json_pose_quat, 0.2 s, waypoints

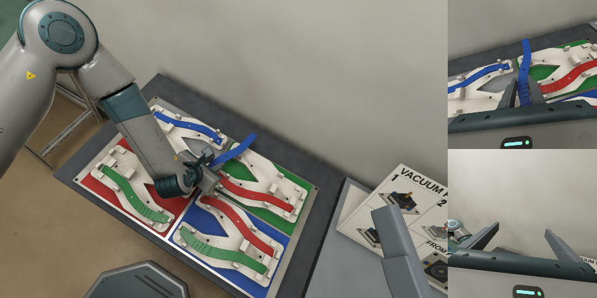R 457 -305 569, 87 50 -7, 47 -85 -24, 128. L 620 -2 64, 69 -11 -72, -16 -99 0, 30. Base. Camera 290 -113 803, 46 14 -88, 49 -86 13
{"right": {"position": [0.457, -0.305, 0.569], "rotation": [0.253, -0.725, -0.102, -0.633], "gripper": 0.128}, "left": {"position": [0.620, -0.002, 0.064], "rotation": [0.029, 0.924, -0.075, 0.374], "gripper": 0.030}, "base": [0.000, 0.000, 0.000]}

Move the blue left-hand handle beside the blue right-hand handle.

{"right": {"rotation": [0.253, -0.725, -0.102, -0.632]}, "left": {"position": [0.605, 0.029, 0.062], "rotation": [-0.050, 0.919, 0.119, 0.372], "gripper": 0.020}}
